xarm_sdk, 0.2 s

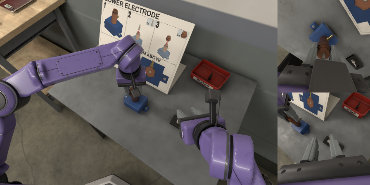R 514 -198 182, 56 41 -72, 59 -81 0, 31. L 556 10 102, 0 0 -100, 49 -87 0, 34. Base. Camera 293 -186 636, 43 29 -86, 46 -89 -7
right.set_servo_cartesian([513.5, -197.9, 182.0, -179.8, -44.0, 36.1])
right.set_gripper_position(282)
left.set_servo_cartesian([555.8, 10.2, 102.0, 179.9, 0.0, 29.3])
left.set_gripper_position(311)
base.move(0.0, 0.0, 0.0)

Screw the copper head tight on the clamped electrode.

right.set_servo_cartesian([513.1, -197.7, 182.3, -179.8, -44.0, 36.2])
left.set_servo_cartesian([555.3, 10.8, 101.9, 179.9, -0.1, 27.9])
left.set_gripper_position(0)
